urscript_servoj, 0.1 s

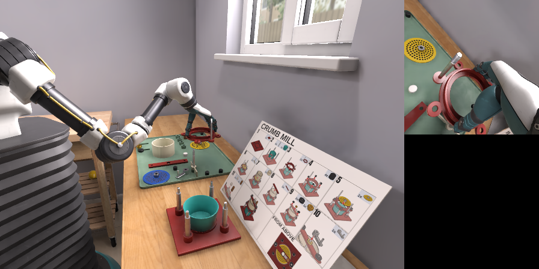R joints 26 29 99 15 -88 24, 535 -423 165, -1 -1 -100, 92 -39 0, 96, tips 15 -16 121, 22 112 121, 4 113 123, -12 109 120, -28 103 103. Torso joints 370. Base. Camera -203 -905 490, 79 50 -36, 54 -84 1
servoj([0.4470, 0.5100, 1.7258, 0.2581, -1.5428, 0.4102])
rq_move(0)
set_thumb([0.015, -0.016, 0.121])
set_index([0.022, 0.112, 0.121])
set_middle([0.004, 0.113, 0.123])
set_ring([-0.012, 0.109, 0.120])
set_little([-0.028, 0.103, 0.103])
set_torso([0.370])
set_base([0.000, 0.000, 0.0000])

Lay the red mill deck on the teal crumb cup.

servoj([0.4337, 0.5294, 1.7424, 0.2765, -1.5414, 0.4228])
set_thumb([0.011, 0.006, 0.124])
set_index([0.020, 0.092, 0.126])
set_middle([0.005, 0.098, 0.125])
set_ring([-0.011, 0.102, 0.122])
set_little([-0.028, 0.104, 0.103])
set_base([-0.019, -0.013, -0.0558])
